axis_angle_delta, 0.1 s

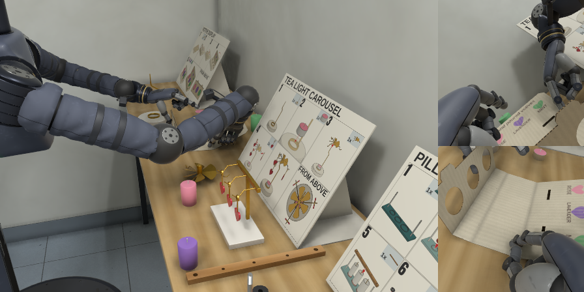R 579 -23 797, -41 -4 -91, 31 93 -18, 0, tips 33 78 95, 29 110 121, 5 41 64, -10 38 59, -22 37 55. L 540 152 860, 55 -35 -76, -64 41 -65, 69, tips 16 9 123, 15 -106 124, 6 -44 74, -10 -40 66, -22 -39 60. Base. Camera 155 -1129 1355, 33 85 -42, 93 -38 -2

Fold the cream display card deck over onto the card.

right position: -0.1 -0.1 -0.8; rotation: -0.95 0.29 -0.09 2.1; thumb: 0.0 -0.1 0.0; index: -0.4 0.0 0.0; middle: 0.0 0.0 0.0; ring: 0.0 0.0 0.0; little: 0.0 0.0 0.0
left position: 0.2 0.0 -0.1; rotation: -0.73 0.69 0.00 0.1; gripper: 6.8; thumb: -0.1 -0.1 0.0; index: 0.0 0.0 0.0; middle: 0.0 0.0 -0.1; ring: 0.0 0.0 -0.1; little: 0.0 0.0 -0.1
base: 0.0 0.0 0.0
